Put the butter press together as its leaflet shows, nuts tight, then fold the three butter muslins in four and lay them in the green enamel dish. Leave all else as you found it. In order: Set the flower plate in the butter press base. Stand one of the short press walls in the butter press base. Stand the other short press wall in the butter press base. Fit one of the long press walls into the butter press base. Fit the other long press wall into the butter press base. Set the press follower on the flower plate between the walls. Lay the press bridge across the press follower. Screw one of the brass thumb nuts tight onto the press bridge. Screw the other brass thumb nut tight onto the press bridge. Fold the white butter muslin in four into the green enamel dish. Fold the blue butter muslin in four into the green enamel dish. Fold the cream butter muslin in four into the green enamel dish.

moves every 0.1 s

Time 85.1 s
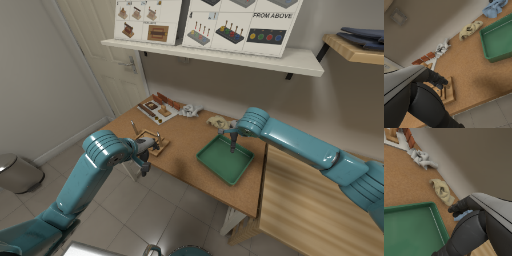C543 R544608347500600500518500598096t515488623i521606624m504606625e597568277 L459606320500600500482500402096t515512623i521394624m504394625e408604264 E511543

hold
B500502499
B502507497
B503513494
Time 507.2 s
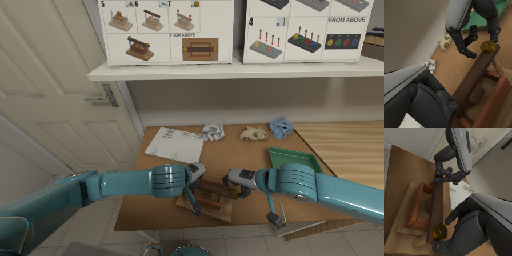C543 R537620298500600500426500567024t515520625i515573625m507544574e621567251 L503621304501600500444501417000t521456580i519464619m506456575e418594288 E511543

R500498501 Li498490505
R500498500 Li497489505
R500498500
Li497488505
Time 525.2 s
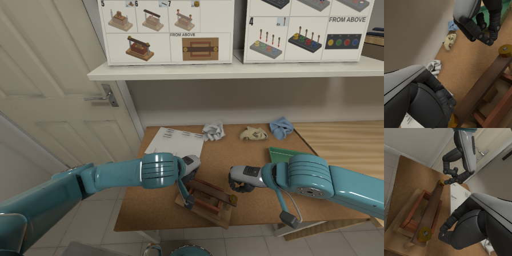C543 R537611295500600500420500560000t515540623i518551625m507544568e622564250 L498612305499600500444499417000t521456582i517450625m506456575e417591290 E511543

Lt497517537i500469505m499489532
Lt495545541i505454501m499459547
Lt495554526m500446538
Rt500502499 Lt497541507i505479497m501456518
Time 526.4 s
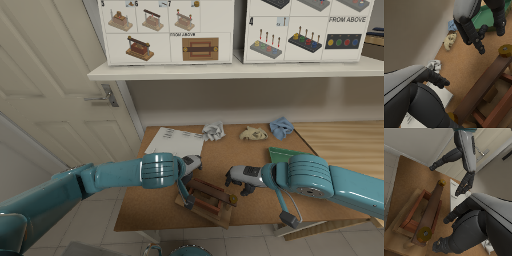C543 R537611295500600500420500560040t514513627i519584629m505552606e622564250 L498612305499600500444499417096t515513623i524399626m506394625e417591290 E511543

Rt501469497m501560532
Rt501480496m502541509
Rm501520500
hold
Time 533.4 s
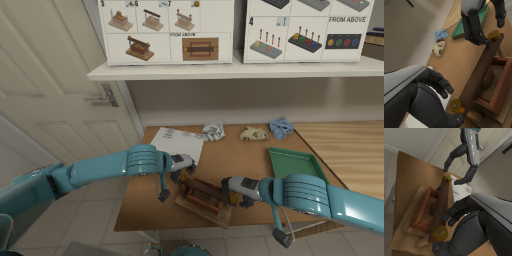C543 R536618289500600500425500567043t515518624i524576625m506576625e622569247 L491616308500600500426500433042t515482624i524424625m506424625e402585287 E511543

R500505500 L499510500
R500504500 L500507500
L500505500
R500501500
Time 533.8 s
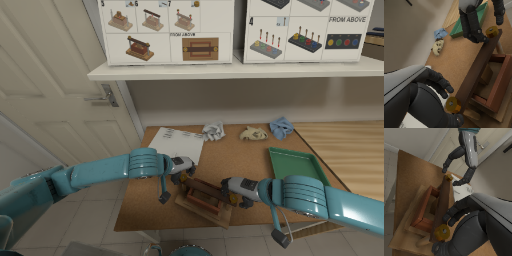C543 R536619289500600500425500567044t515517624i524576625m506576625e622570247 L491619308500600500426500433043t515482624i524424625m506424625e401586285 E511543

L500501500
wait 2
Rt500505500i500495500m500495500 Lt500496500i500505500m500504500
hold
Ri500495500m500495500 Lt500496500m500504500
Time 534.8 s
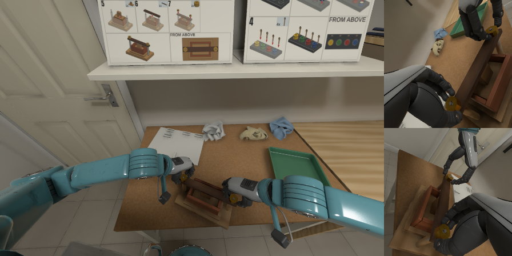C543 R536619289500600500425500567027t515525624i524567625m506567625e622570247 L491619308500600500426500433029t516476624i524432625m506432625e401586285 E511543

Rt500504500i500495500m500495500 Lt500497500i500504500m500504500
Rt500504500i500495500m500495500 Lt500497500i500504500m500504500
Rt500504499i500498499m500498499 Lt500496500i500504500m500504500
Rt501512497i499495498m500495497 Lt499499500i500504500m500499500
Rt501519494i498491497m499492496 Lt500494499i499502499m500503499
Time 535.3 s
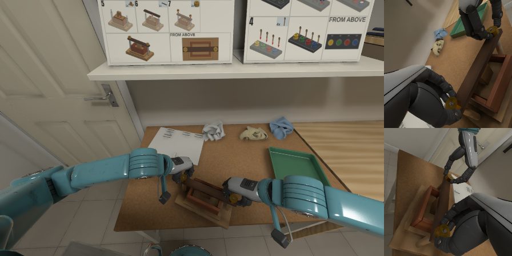C543 R536619289500600500425500567021t515528624i524564625m506564625e622570247 L491619308500600500426500433022t515473624i524437625m506435625e401586285 E511543

Rt502520494i498490497m499491496 Lt501486496i498505498m500506497
Rt502520494i499489497m499490496 Lm500507497
Li499506498
Lt501487496i499507498m500507497
Lm500507498
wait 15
R501500501
R502500502500499500500i498489497m500491497 L501500500500498500500
R503499504500497500500 L501500499500497500500
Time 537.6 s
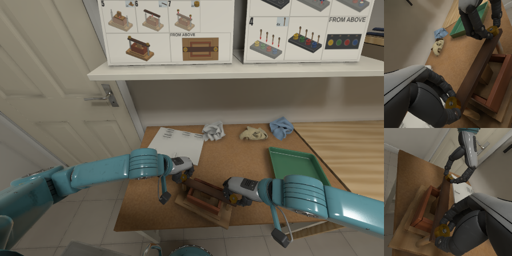C543 R536619290500600500425500566020t515528624i525563625m506563625e622569247 L491620308500600500426500432020t516471624i524437625m506436625e402586285 E511543

R505499506500496500500t502518494m500492497 L501499498500496500500
R506500508500495499500t502520494i497488496m500492497 L502499498499495500500
R506500509500495499500 L502499498500494500500
R507500509500495500500 L502500498500494500500e505502502
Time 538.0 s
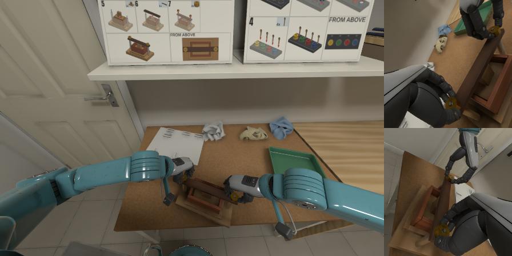C543 R537619292500600499420500561020t516528624i524563626m506562625e623567248 L492619308500600500432500427020t515471624i524437625m506435625e403588285 E511543

R507500509501495500500 L503500498500495500500
R507500509501495499500 L503499498500495500500
R507500510500494499500 L503500498500494500500
R506500510500494500500 L503500498500494500500
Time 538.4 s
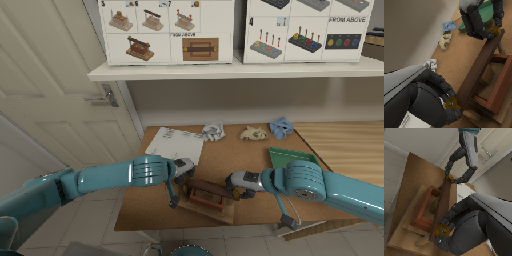C543 R539619295500600499416500554020t516528624i524563626m506562625e623565248 L493619307500600501438501422020t515471624i524437625m506435625e406589285 E511543

R506501510500495500500 L502500498500495500500
R506501510501495500500 L503500498500495500500t502485496m499509496
R507501511501495499500 L503501498499494500500t502483495i499508498m499510496
R507501511501495499500 L504501498499494500500t502481494i499509497m499511495
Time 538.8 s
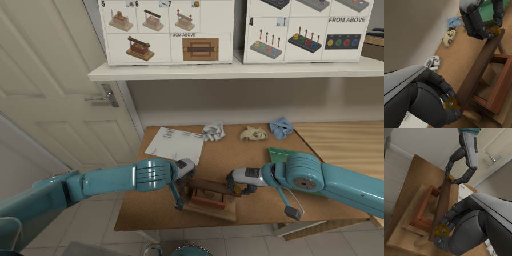C543 R541619298500600500411500546019t517528624i524563626m506562625e623564250 L494619306500600500444500417020t515471624i524437625m506436625e409592285 E511543

R506501511500495500500 L503501498500495500500m500511496
R506501510500495500500 L503500498500495500500m500510496
R505501510501495500500t500520493e499494506 L503500498500495500500i499508498
R505501509501495499500e499495505 L503500499500495500500
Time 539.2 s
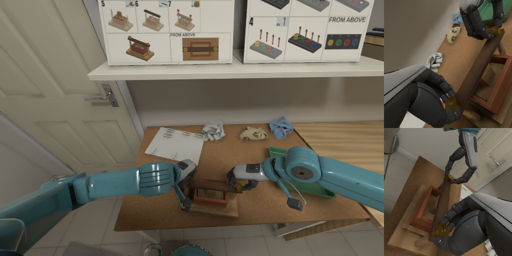C543 R543619301500600500408500539019t516528624i524563626m506562625e623562251 L495619305500600500451500413019t515471624i524438625m506436625e413594285 E511543

R504500508501496500500 L503500499500496500500
R503500506500498500500 L502500499500497501500
R503500505500499500500 L502500500500498501500
R502500505 L501500501500499500500
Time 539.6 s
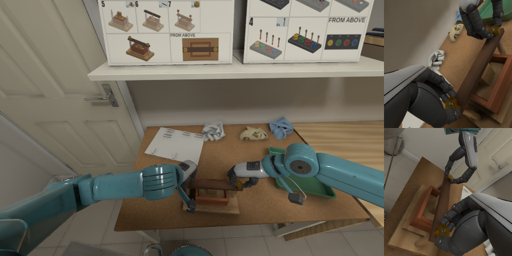C543 R544619303500600499406500535019t516528624i524563626m506562625e622562252 L496619304500600500455500410019t515471624i524438625m505436625e415595285 E511543

hold
R501500502 L500500500
hold
hold
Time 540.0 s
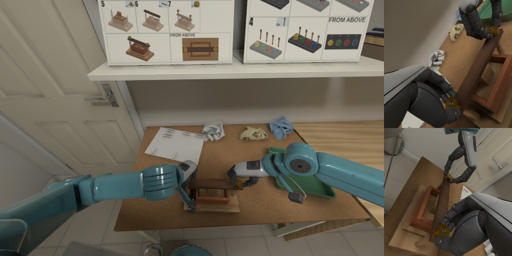C543 R544620303500600500406500535019t515528624i524563626m506562625e622562252 L496620304500600500456500410019t516471624i524438625m505436625e415595284 E511543

hold
hold
hold
R500499500500502499500t501517495i499490496m500494497
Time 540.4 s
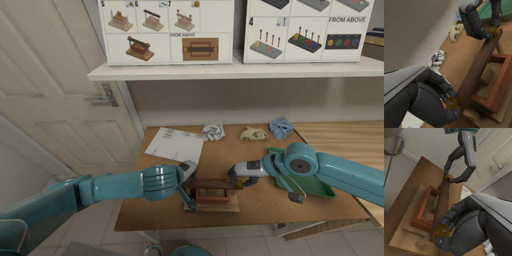C543 R544620303500600500406500535020t515528624i524563626m506562625e622562252 L496620304500600500456500410019t516471624i524438625m505436625e415595284 E511543

R500499500500504500500t502519494i498489496m500493497
R500499500500506500500t502520494i498488496m500492497
R500499500500506500500
R500499500500506500500t503523493i498487496m500490496
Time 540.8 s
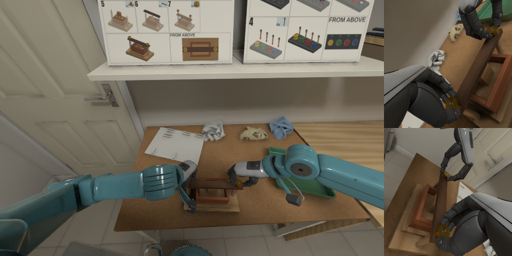C543 R544620303500600500410500543020t513528624i524563625m507563625e623562251 L496620304500600500456500410019t516471624i524437625m505436625e415595284 E511543

R500499500500506500500t505526491i498486495m499489495
R500499500500506500500t506528489i497484494m499487494
R500499500500506500500
R500499500500506500500
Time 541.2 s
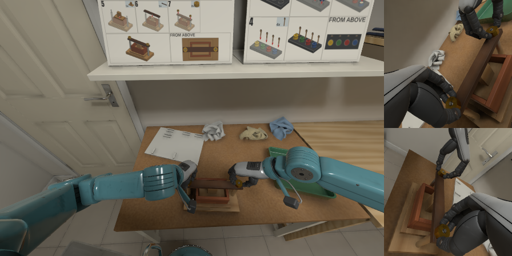C543 R544620303500600500414500550019t513529624i524563625m506562625e623562250 L496620304500600500456500410019t516471624i524438625m505436625e415595284 E511543

R500499500500506500500m500488495
R500499500500506499500
R500499500500506499500
R500499500500506500500
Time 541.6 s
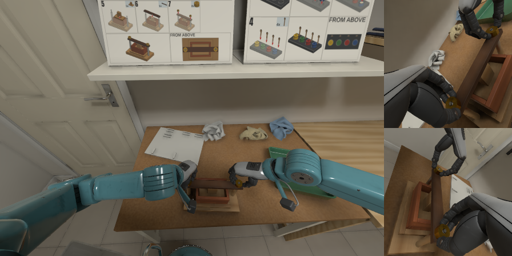C543 R544620303500600500418500557019t512529624i524563625m507563625e623563250 L496620304500600500456500410019t516471624i524438625m505436625e415595284 E511543

R501499500500507500500t508528489
R500499500500507500500
R500499500500506500500
R500499500500506500500
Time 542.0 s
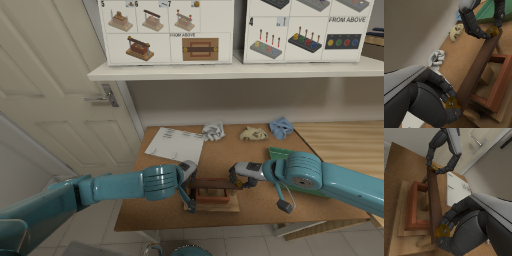C543 R544620303500600500424500565019t512529624i524563625m507563625e623564249 L496620304500600500456500410019t516471624i524437625m505436625e415595284 E511543

R500499500500506500500t509528489m499487494
R500499500500506500500 Li498509497
R501499501500506500500
R501499501500507500500
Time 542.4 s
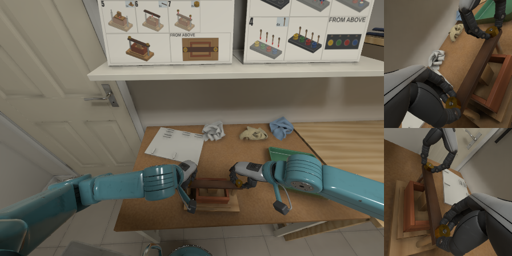C543 R544620303500600500429500571019t513529624i524563625m507563625e623565248 L496620304500600500456500410019t516471624i524437625m505436625e415595284 E511543

R500499500500507499500t510528489
R500499500500506499500
R501499500500506500500
R501499500500505500500
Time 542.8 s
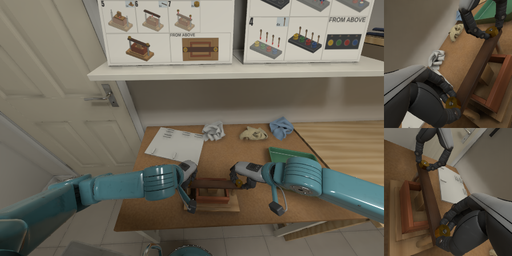C543 R544620303500600500436500577019t514529624i524562625m507563625e623566248 L496620304500600500456500410019t516471624i524437625m505436625e415595284 E511543

R501500500500504500500
hold
R501499500500502500500
R501499500500503500500
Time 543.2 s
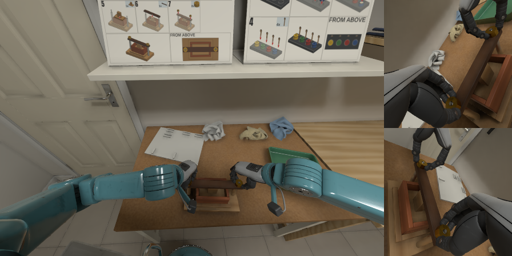C543 R544620303500600500438500578019t514529624i524562625m507563625e622567248 L496620304500600500456500410019t516471624i524437625m505436625e415595284 E511543

hold
R500499500500502499500
R500499500500503499500
R501499500500503500500
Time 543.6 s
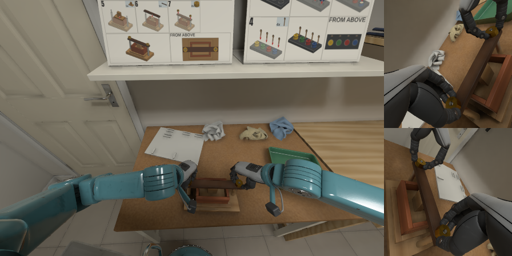C543 R544620303500600500440500580019t514529624i524562625m507563625e622567248 L496620304500600500456500410019t516471624i524437625m505436625e415595284 E511543

R501500500500503500500
Rt510528489m499485494
R501499500500503500500
hold
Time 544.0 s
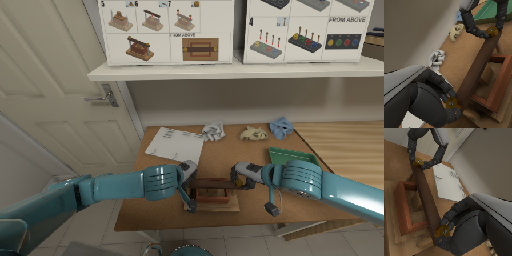C543 R544620303500600500443500582019t515529624i524562625m506563625e622568248 L496620304500600500456500410019t516471624i524437625m505436625e415595284 E511543

R501500500500503500500
hold
R500499500500503500500
hold
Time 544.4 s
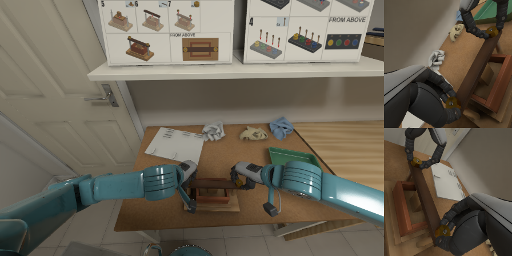C543 R544620303500600500445500584018t515529624i524562625m506563625e622568248 L496620304500600500456500410019t516471624i524437625m505436625e415595284 E511543

R501500500500503500500
Re500498502
R501499500500503499500 Lt500482494
hold
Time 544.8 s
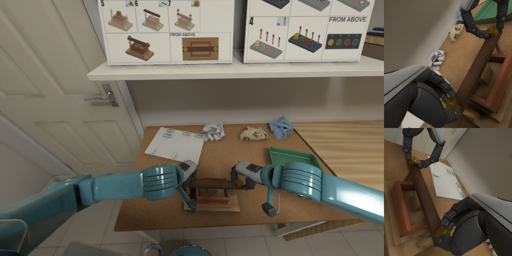C543 R544619303500600500447500585018t515529624i524562625m506563625e622568248 L496619304500600500456500410019t516471624i524437625m505436625e415595284 E511543

R501500501500503500500
R501500501500503500500
R501499500500503500500
hold
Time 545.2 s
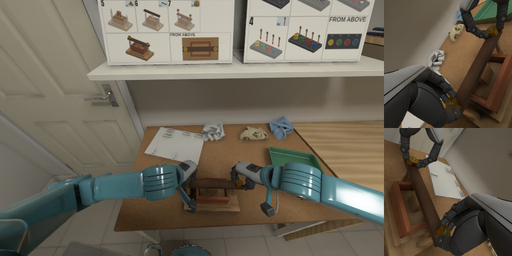C543 R544619303500600500450500586018t515529624i524562625m506563625e622568248 L496619304500600500456500410019t516471624i524437625m505436625e415595284 E511543

hold
R501500501500503500500
R501500501500505500500
R501500500500506500500
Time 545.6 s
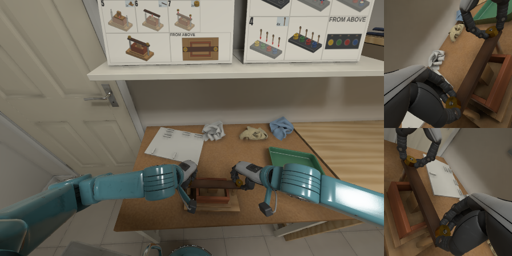C543 R544619303500600500453500588018t515529624i524562625m506563625e621569248 L496619304500600500456500410019t516471624i524437625m505436625e415595284 E511543

R501500500500506499500
R501500500499506499500
R501500500499506500500
R501500500500505500500
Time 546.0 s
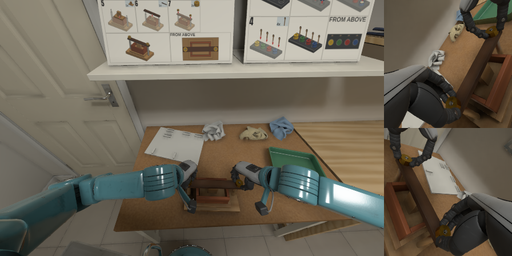C543 R544619303500600500459500591018t515529624i524562625m506564626e620570249 L496619304500600500456500410019t516471624i524437625m505436625e415595284 E511543

R501500500500505500500
R501500500500506500500t511528489m499485493
R501500500500506500500
R501500501500506499500
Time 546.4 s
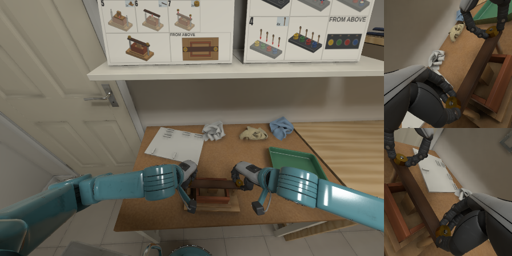C543 R544619303500600500465500594018t514529624i524561625m506564625e620571249 L496619304500600500456500410019t516471624i524437625m505436625e415595284 E511543

R502499501500506499500
R502499501500506500500 Lt499482494i498511496
R502500500500506500500
R501500500500507500500
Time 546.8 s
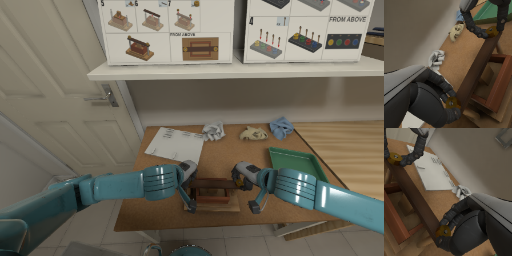C543 R544619303500600500472500596018t514529624i524561625m506564625e619573250 L496619304500600500456500410019t516471624i524437625m505436625e415595284 E511543

R501499501500506499500
R501499501500506499500
R502500500500506500500
R502500500500505500500
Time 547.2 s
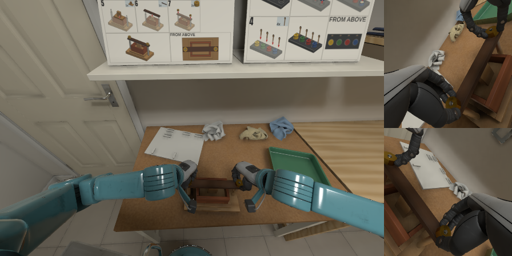C543 R544619303500600500478500598018t514529624i524561625m506564625e618574250 L496619304500600500456500410019t516471624i524437625m505436625e415595284 E511543

R502500500500504500500
hold
R502499501500503499500
R502499501500504499500
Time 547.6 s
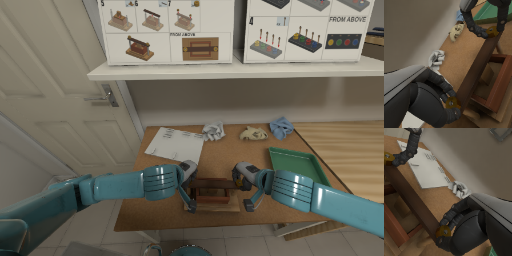C543 R544619303500600500480500598018t514529624i524561625m506564625e617575251 L496619304500600500456500410019t516471624i524437625m505436625e415595284 E511543

Rt513528489
R502500501500503500500
R502500501500503500500
R502499501500503499500
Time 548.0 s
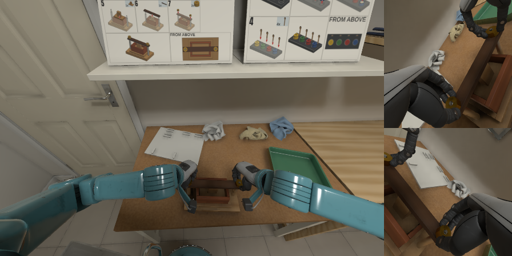C543 R544619303500600500483500598018t514529624i524561625m506564625e617575251 L496619304500600500456500410019t516471624i524437625m505436625e415595284 E511543

R502500500500504499500
Rm499484492
R502500500500503500500
R502500501500505500500
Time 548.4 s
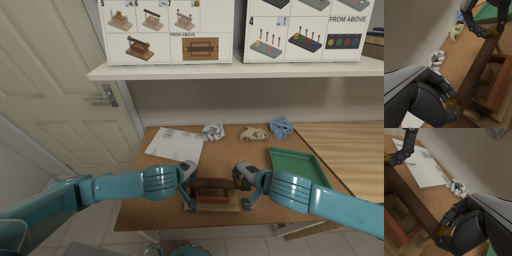C543 R544619303500600500485500599018t514529624i524561625m505563625e616576251 L496619304500600500456500410019t515471624i524437625m505436625e415595284 E511543

R502499501500506500500
hold
R500500500500498500500 L500500500500500500500
R500500500500498500500
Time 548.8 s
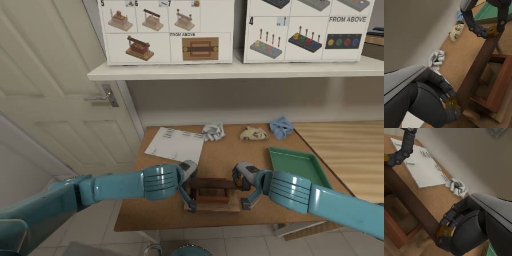C543 R544619303499600500485500599018t514529624i524561625m505563625e616576251 L496619305500600500456500410019t515471624i524437625m505436625e415595284 E511543

Rt514529489
hold
hold
L500500499500503500500t501476492i498514495m500513495
L500500499500505500500t501474491m500514494
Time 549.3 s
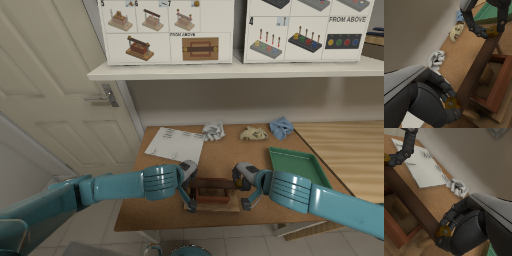C543 R544619303499600500485500599018t514529624i524561625m505563625e616576251 L496619305500600501455501411019t515471624i524438625m505436625e415595284 E511543

L500499499500506500500
L500499499500506500500
L500500499500506500500
L500500499499507500500
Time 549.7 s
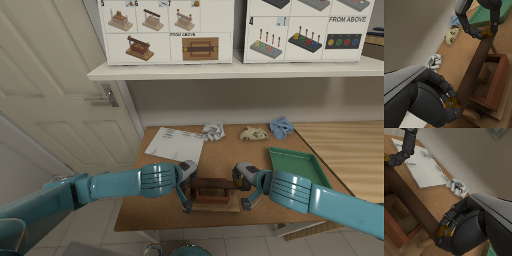C543 R544619303499600500485500599018t514529624i524561625m505563625e616576251 L496619305500600501448501415019t516470624i525437625m506436625e413594285 E511543

L500500499499507500500
L500500499500506500500
L500500499500506500500
L500500499500507500500
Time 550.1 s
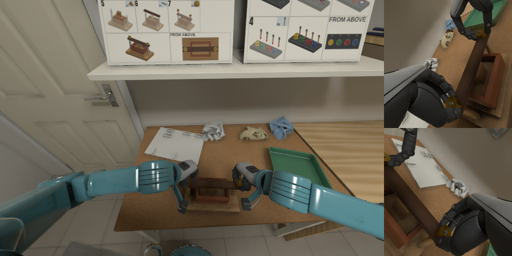C543 R544619303499600500485500599018t514529624i524561625m505563625e616576251 L496619305500600501441500420018t517470624i525437625m506436625e411592285 E511543

L500500499500507500500
L500500499500507500500
Rt515529488 L500500499499507500500
L500500499500507500500
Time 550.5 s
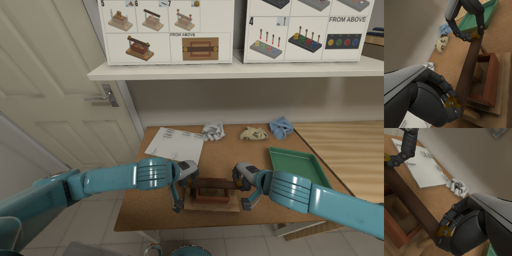C543 R544619303499600500485500599018t515529624i524561625m505563625e616576251 L496619305500600500433500425018t518470624i525437625m505437625e409591286 E511543

L500500499500506500500t497474490i497515494
L500500499500506500500
Rt503525490 L500500499500507500500
Rt489514494i499492497m500490496 L499500500500507500500
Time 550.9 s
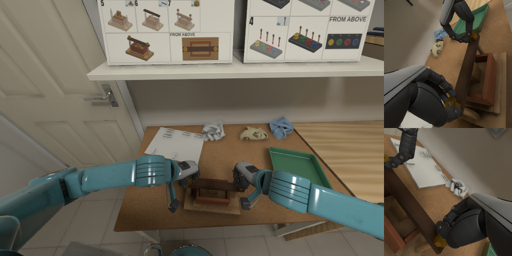C543 R544619303499600500486500599000t530549617i522554622m505552620e616576251 L496619304500600501427501432018t518470624i525438625m505436625e407589286 E511543

Rt489507498m500495499 L498500500500506500500
Rt490508498i500492498 L499500500500506500500
Rt491509497i499490497m500496499 L499500500500506500500t496476491
Rt491510496i499489496m500496499 L499499500500506500500
